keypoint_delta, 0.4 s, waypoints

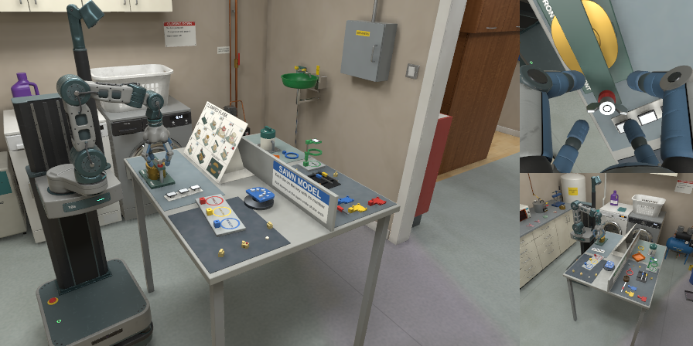R -416 658 1469, 0 100 3, 82 1 -57, 73, tips 0 -47 157, 46 0 158, 0 46 158, -46 0 157. Base. Camera 1667, 1 44 90, 100 -3 0

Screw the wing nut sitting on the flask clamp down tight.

R495496475496502494506499492t500500500i500500500m500501500r500500500 B500500500
